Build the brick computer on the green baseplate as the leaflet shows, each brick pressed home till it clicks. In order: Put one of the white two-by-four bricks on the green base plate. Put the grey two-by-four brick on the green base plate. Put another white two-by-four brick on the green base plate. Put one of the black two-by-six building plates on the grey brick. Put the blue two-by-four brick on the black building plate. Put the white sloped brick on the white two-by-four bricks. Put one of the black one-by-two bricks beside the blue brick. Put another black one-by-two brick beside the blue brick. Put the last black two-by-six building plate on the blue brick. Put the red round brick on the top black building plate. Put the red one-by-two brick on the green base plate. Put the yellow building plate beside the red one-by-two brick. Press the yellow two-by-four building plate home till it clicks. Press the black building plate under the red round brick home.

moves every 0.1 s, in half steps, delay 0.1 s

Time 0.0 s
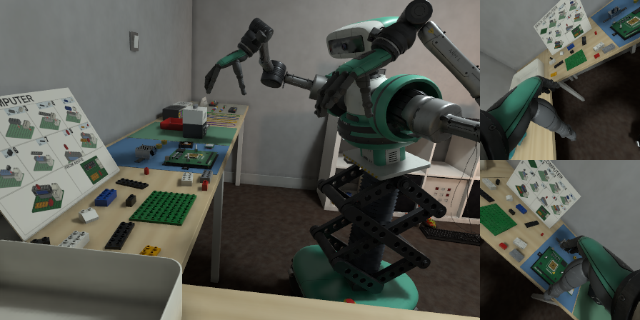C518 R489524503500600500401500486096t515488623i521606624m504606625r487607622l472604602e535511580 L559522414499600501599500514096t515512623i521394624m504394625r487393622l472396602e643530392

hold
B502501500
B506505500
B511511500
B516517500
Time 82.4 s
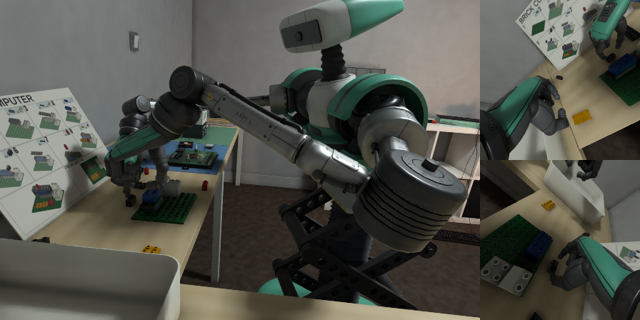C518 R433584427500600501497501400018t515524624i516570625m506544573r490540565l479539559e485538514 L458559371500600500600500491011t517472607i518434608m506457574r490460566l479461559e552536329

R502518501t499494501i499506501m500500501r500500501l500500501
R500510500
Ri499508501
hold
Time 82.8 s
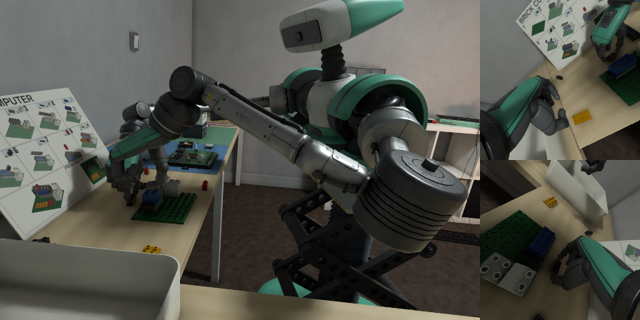C518 R433587427500600501497501400023t515521624i515573625m506544574r490540566l478539560e486540514 L458559371500600500600500491011t517472607i518434608m506457574r490460566l479461559e552536329

hold
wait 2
R502486501
R502474501
R500466500
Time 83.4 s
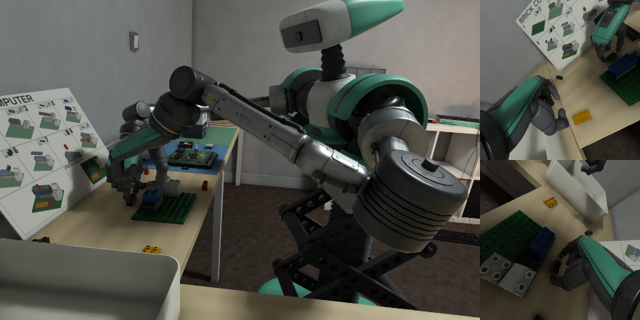C518 R433586427500600501497501400025t514519624i515575625m506544574r490540566l478539560e486539514 L458559371500600500600500491011t517472607i518434608m506457574r490460566l479461559e552536329

R500466500e498480503
R500478500
hold
hold
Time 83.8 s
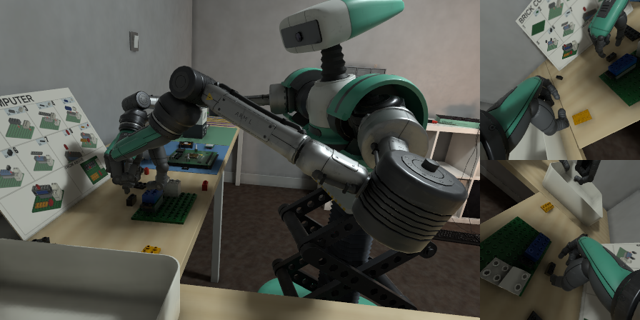C518 R433580427500600500497500400025t514519624i515575625m506544574r490540566l478539560e485536514 L458559371500600500600500491011t517472607i518434608m506457574r490460566l479461559e552536329

R500498500
hold
hold
hold
R500498500
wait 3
R500502500
R498506499497500501500
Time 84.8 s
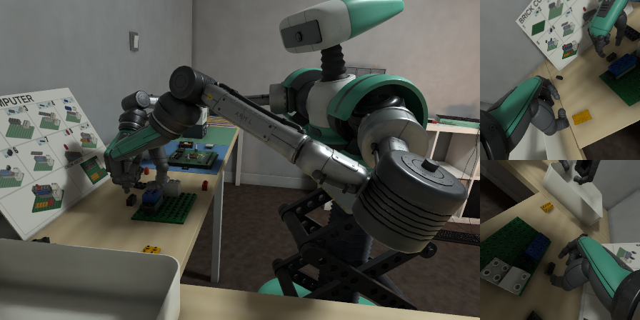C518 R433580427500600501497501400025t514519624i515575625m506544574r490540566l478539560e485536514 L458559371500600500600500491011t517472607i518434608m506457574r490460566l479461559e552536329

hold
hold
hold
R500508500
R500516500
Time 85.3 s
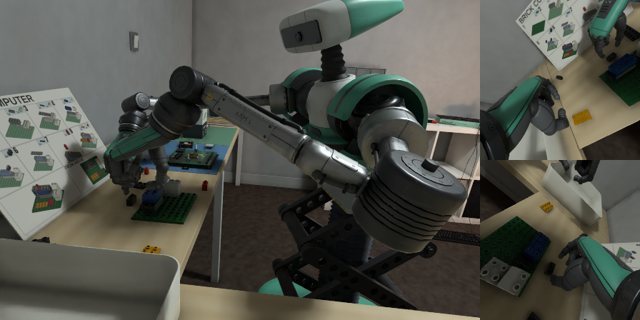C518 R433581427500600499497499400025t514519624i515575625m506544574r490540566l478539560e485537514 L458559371500600500600500491011t517472607i518434608m506457574r490460566l479461559e552536329

R500524500
R500528500
R500526500
R500518500
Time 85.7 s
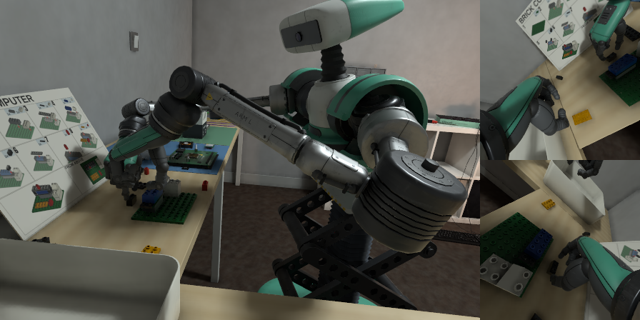C518 R433585427500600499497499400025t514519624i515575625m506544574r490540566l478539560e486539514 L458559371500600500600500491011t517472607i518434608m506457574r490460566l479461559e552536329

R502510501
hold
hold
R500498500
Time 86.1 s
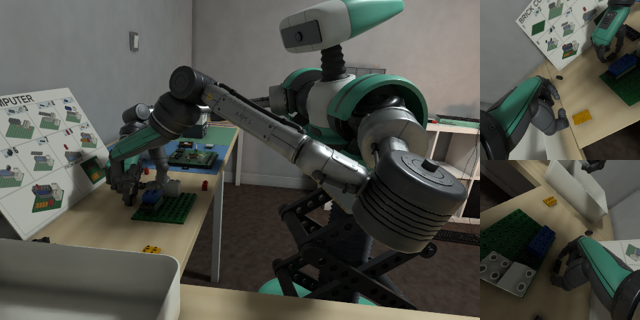C518 R433588427500600499497499400025t514519624i515575625m506544574r490540566l478539560e486540514 L458559371500600500600500491011t517472607i518434608m506457574r490460566l479461559e552536329

Rt500504500i500497500
Rt500506500i500495500
Ri500495500
Rt500505500i500495500
Rt500504500i500495500
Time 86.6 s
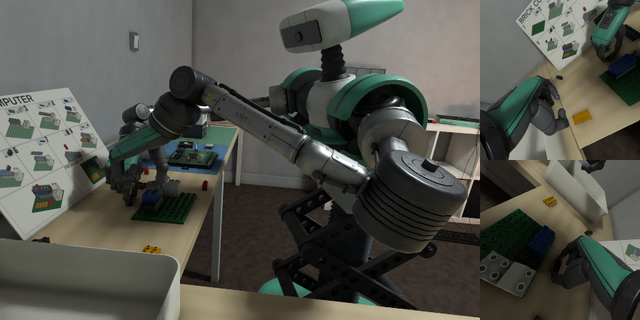C518 R433588427500600499497499400017t515525624i515571625m506544574r490540566l478539560e486540514 L458559371500600500600500491011t517472607i518434608m506457574r490460566l479461559e552536329

Rt500501500i500498500
Rt502513496i502486496m500500499r500500499l501500499
Rt503527490i504473490m500500497r500500497l501500497
R500496500502502501500t504538483i506464483
R500482500502510501500i506465484m500500497r500500497l501500497
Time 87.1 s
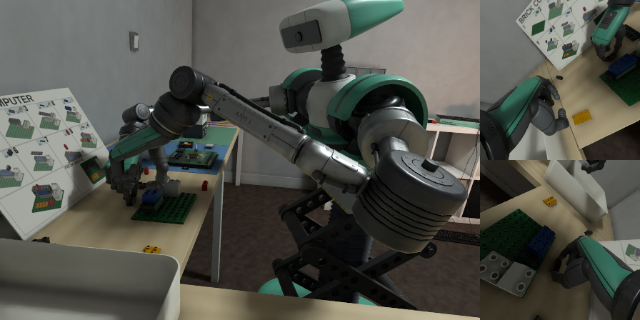C518 R433588427500600500497500400013t515527624i515568625m506544572r490540564l479539558e486540514 L458559371500600500600500491011t517472607i518434608m506457574r490460566l479461559e552536329

R502468501500518500500i506464483m500500497r500500497l501500498
R502466501498528499500t505536484m500500497l500500498
R503468499500534500500m500500497r500500497l500500498e500474525
R503472502500536500500e500470525
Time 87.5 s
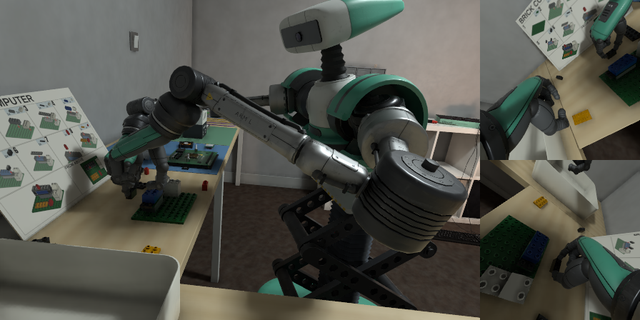C518 R433582427500600500481500402012t514528624i517568625m506544568r490540561l479539555e486538517 L458559371500600500600500491011t517472607i518434608m506457574r490460566l479461559e552536329

R503474502500536500500m500500497r500501497l500501498
R503476502500538500500
R506478501500538500500m500500497r500501498l500501498
R508480502500536500500
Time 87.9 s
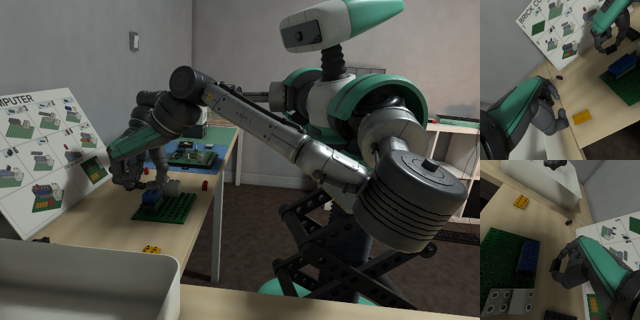C518 R434577427500600500455500411012t514528624i517568625m507544565r490541558l479540553e486532522 L458559371500600500600500491011t517472607i518434608m506457574r490460566l479461559e552536329

R508480502501536498500t506536484m500501498r499501498l500501498
R508480502501538498500
R510482503500538500500
R513484505500536500500
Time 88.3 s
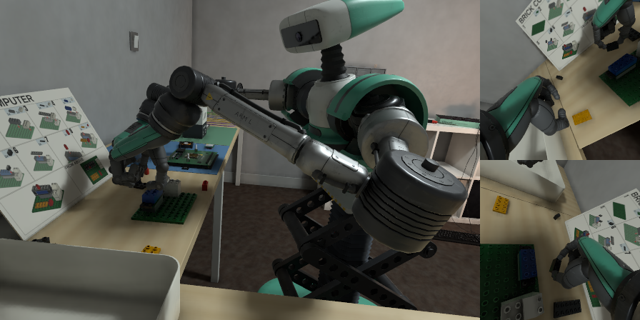C518 R435573428500600500433500426013t515528624i517568625m507545563r490542556l478541551e486528523 L458559371500600500600500491011t517472607i518434608m506457574r490460566l479461559e552536329

R515486506500536500500e500478500
R516488504500538500500
R518488505500538500500
R519494506503536499500
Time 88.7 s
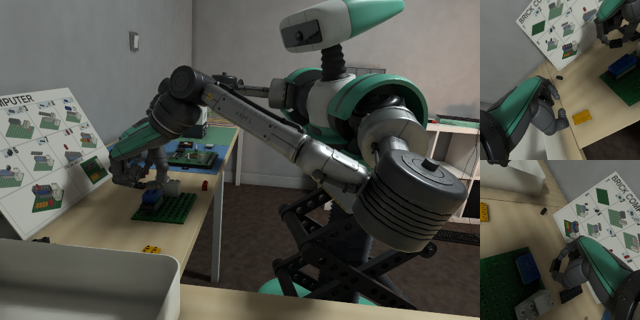C518 R438570429500600499415500447013t515528624i517568625m506545563r490542556l478541551e486524524 L458559371500600500600500491011t517472607i518434608m506457574r490460566l479461559e552536329

R521496507502536501500
R521498507500538500500
R523500508500538500500
R523502508501536498500e497490485
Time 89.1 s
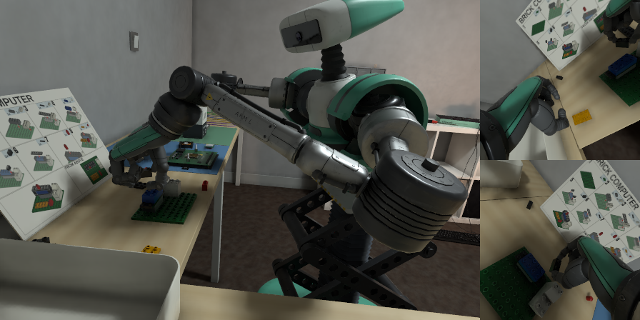C518 R443569431500600500404500473013t515528624i517568625m506545563r490542556l478541551e486523522 L458559371500600500600500491011t517472607i518434608m506457574r490460566l479461559e552536329

R526504508501536498500
R525508509502536501500
R524514507502534501500t507536484i505464483r500502500
R516528504501522498500
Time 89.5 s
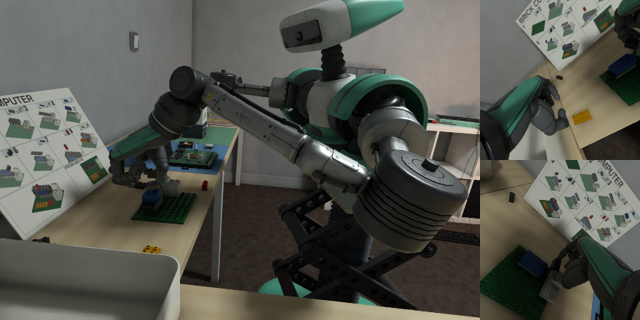C518 R448571433500600500400500499013t515528624i517568625m506545563r490542556l478541551e485522519 L458559371500600500600500491011t517472607i518434608m506457574r490460566l479461559e552536329

R506536501501510498500
R500526500
R500510500
hold
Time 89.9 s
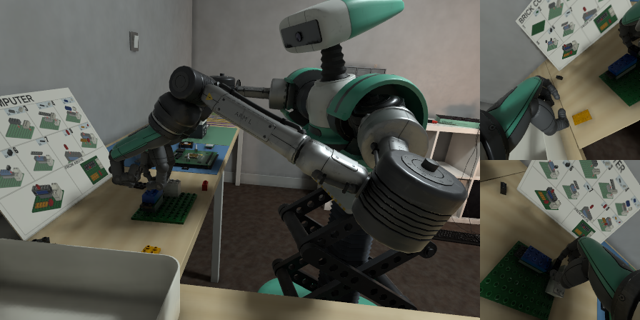C518 R449577433500600500400500506013t519528624i515567625m506545563r490543556l478541551e485525516 L458559371500600500600500491011t517472607i518434608m506457574r490460566l479461559e552536329

Rt501536484
R500500500500498500500
R502502497500486500500
R506506494502474501500
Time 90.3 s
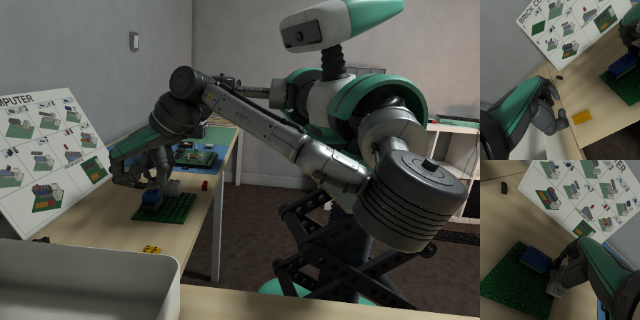C518 R449577433500600500400500505013t518528624i515568625m506545563r490543556l478541551e485525516 L458559371500600500600500491011t517472607i518434608m506457574r490460566l479461559e552536329

R505508496502480501500e501496510
R503508499
R500506500t501536484
R500506500
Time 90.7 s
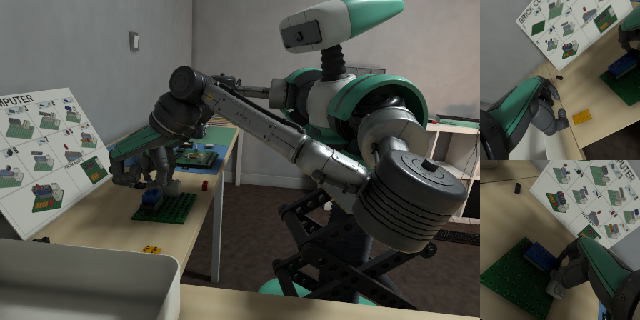C518 R450579432500600501400500493013t518528624i515568625m506545563r490543556l478541551e485525518 L458559371500600500600500491011t517472607i518434608m506457574r490460566l479461559e552536329

R500504500
hold
hold
R499500497502504501500t501536484
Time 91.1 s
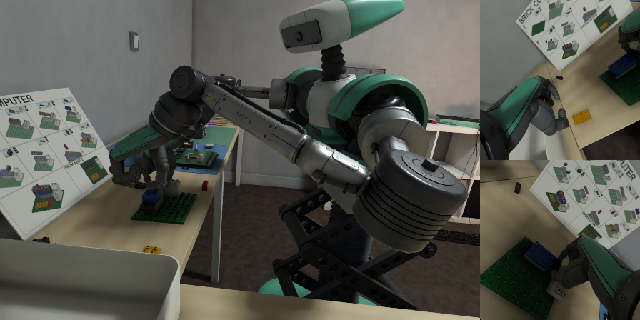C518 R450579432500600501400500494013t517528624i515568625m506545563r490543556l478541551e485525518 L458559371500600500600500491011t517472607i518434608m506457574r490460566l479461559e552536329

R499500497502510501500
hold
hold
hold
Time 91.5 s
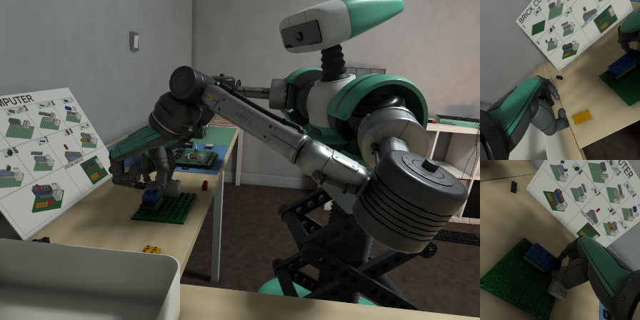C518 R450579432500600502400500498013t515528624i515568625m506545563r490543556l478541551e485525516 L458559371500600500600500491011t517472607i518434608m506457574r490460566l479461559e552536329

hold
hold
hold
R500500500500504500500
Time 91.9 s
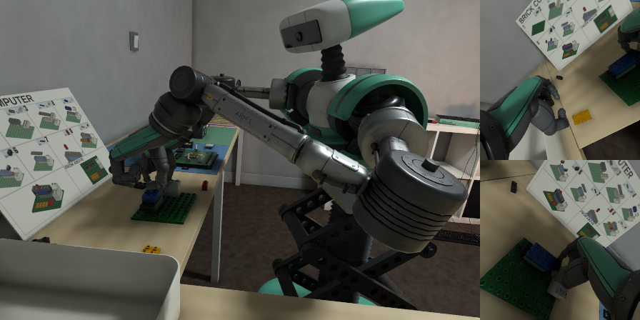C518 R450579432499600502400500498013t515528624i515568625m506545563r490543556l478541551e485525516 L458559371500600500600500491011t517472607i518434608m506457574r490460566l479461559e552536329

R500498500500508500500
R501496498502508501500
R501496498502506501500
R500498500
